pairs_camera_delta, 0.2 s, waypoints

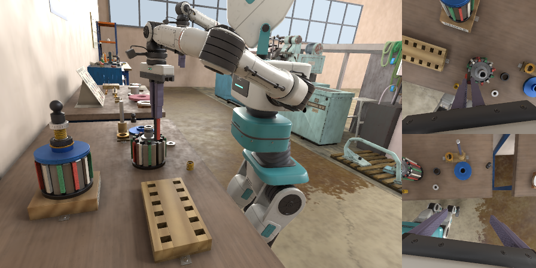R -102 -364 1213, -6 94 33, -15 -34 93, 128. L -153 -69 803, -6 94 33, -71 -27 65, 12. Base. Camera 419, 6 -94 -33

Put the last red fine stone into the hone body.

R: position x=+0 y=+0 z=+0 | L: position x=-1 y=+11 z=+3 grip=-5 | base forward=+0 left=+0 turn_left=+0.0
